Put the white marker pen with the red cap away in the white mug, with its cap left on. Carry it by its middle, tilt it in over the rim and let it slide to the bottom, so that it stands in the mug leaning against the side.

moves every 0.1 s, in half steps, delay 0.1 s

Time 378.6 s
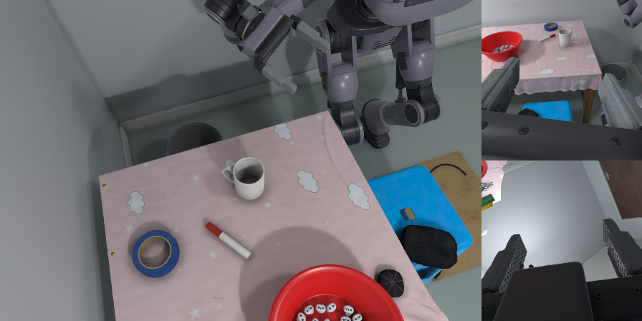C560 R527631377577527443563469571094e495672452 L665628403407523472478524595094e732664470

hold
R494504490500500504500
R483514477500500512500
R468526458502502522500
R455540441503504531500
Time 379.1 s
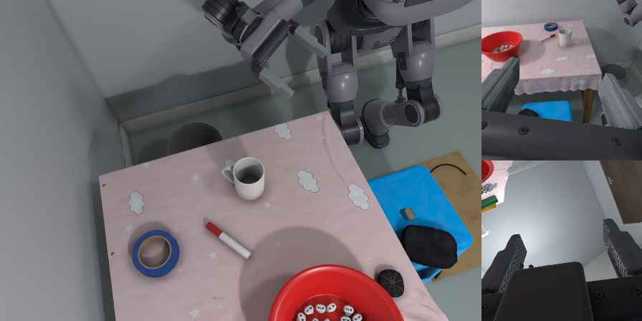C560 R525633373576531443565473571094e494671451 L665628403407523472478524595094e732664470

R450550434503502536500
R449556435503502536500
R449560438503502536500
R449564438505502537487
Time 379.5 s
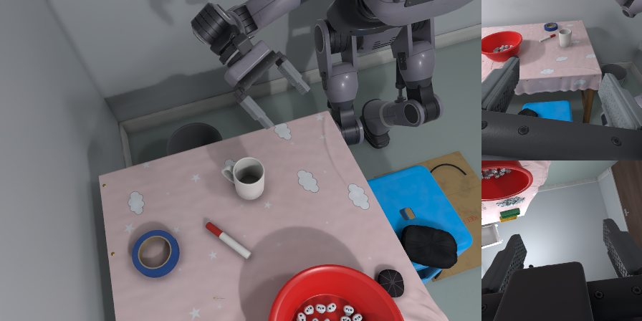C560 R514643360564551442571488569094e489662447 L665628403407523472478524595094e732664470

R451566439505502537500
R451566444505502537475
R453570445505500537500
R456572446505500537483
